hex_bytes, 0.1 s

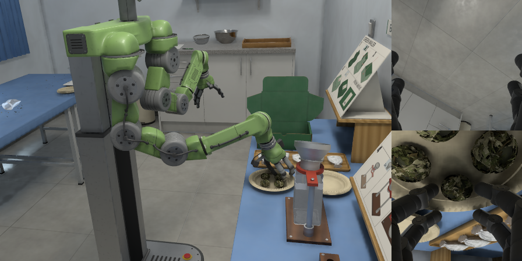R 297 679 1241, 41 89 20, -43 0 90, 39, tips 18 -27 147, 18 28 146, -18 28 147, -18 -27 147. L 42 572 1911, 16 94 30, -92 25 -30, 126, tips 18 74 147, 18 -74 147, -18 -74 147, -18 74 147. Base. Camera 706, -2 37 93, 100 5 0

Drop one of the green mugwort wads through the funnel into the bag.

800800800800800800B09800800800800800800800800800800800800800800800800800800000800800800800800800800800800800800800800800800
